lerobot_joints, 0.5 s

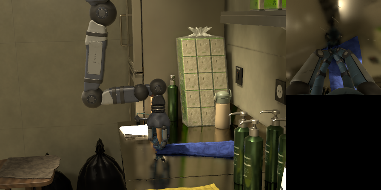R joints 76 -15 120 -1 -104 -27, 52 -205 824, 0 -1 -100, 67 -74 0, 0, tips 0 -6 147, 7 1 147, 0 9 147, -9 1 147. Torso joints 449. Base. Camera -1540 -535 1369, 95 24 -20, 24 -97 -3
{"j1.pos": 75.7, "j2.pos": -15.4, "j3.pos": 120.2, "j4.pos": -0.6, "j5.pos": -104.5, "j6.pos": -27.4, "grip.pos": 0, "thumb_x.pos": 0.0, "thumb_y.pos": -6.2, "thumb_z.pos": 146.8, "index_x.pos": 7.0, "index_y.pos": 0.7, "index_z.pos": 146.9, "middle_x.pos": 0.4, "middle_y.pos": 9.4, "middle_z.pos": 147.2, "ring_x.pos": -9.3, "ring_y.pos": 0.7, "ring_z.pos": 146.7, "t1.pos": 448.7, "forward.pos": 0.0, "left.pos": 0.0, "turn_left.pos": 0.0}

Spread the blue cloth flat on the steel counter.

{"j1.pos": 80.9, "j2.pos": -14.5, "j3.pos": 123.1, "j4.pos": -0.5, "j5.pos": -109.0, "j6.pos": -32.7, "grip.pos": 0, "thumb_x.pos": 0.0, "thumb_y.pos": 30.4, "thumb_z.pos": 114.5, "index_x.pos": -38.5, "index_y.pos": 0.1, "index_z.pos": 97.5, "middle_x.pos": 0.2, "middle_y.pos": -38.9, "middle_z.pos": 96.7, "ring_x.pos": 38.0, "ring_y.pos": 0.4, "ring_z.pos": 98.1, "t1.pos": 448.7, "forward.pos": 0.1, "left.pos": -0.1, "turn_left.pos": 0.0}
